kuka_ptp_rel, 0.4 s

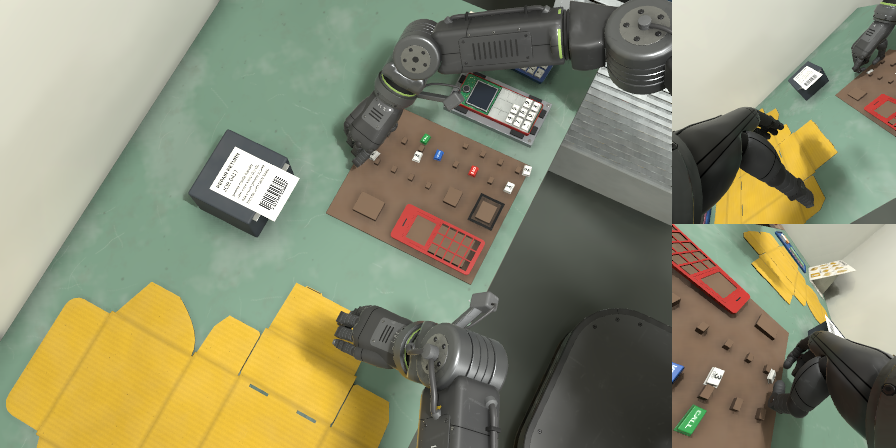R joints 75 21 -91 43 123 -51 -75, 661 -99 823, 14 5 -99, 20 98 7, 10, tips 14 23 91, 15 56 92, 6 36 63, -8 34 56, -18 33 50. L joints 120 54 -115 127 66 -68 79, 484 177 1011, 0 0 -100, -100 0 0, 81, tips 13 10 103, 18 -89 104, 3 -90 105, -11 -90 102, -24 -88 86. Torso joints 687. Camera 378 309 2010, 22 -22 -95, -88 -47 -9

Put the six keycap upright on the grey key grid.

R: PTP_REL {A1 -1.66, A2 -0.62, A3 0.52, A4 -0.92, A5 -0.29, A6 0.83, A7 -1.14}
R: GRIP(10.9)
